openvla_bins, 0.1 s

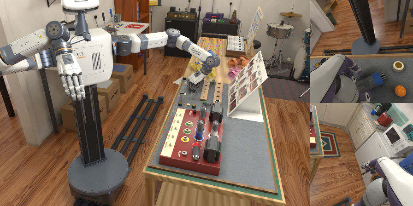R -296 -50 954, -2 86 51, 50 45 -74, 96, tips 15 -12 123, 21 106 124, 4 106 125, -13 107 122, -28 104 102. L 250 -103 1624, 5 67 74, 97 -22 13, 25, tips 15 -19 124, 15 -75 126, 6 -43 74, -10 -41 65, -21 -39 60. Base. Camera 788, 2 -86 -51

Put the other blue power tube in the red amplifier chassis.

128 128 128 128 128 128 255 128 128 128 128 128 128 128 128 128 128 128 128 128 128 128 128 130 129 128 128 128 65 128 128 128 128 128 128 128 128 128 128 128 128 128 128 128 128 128 128
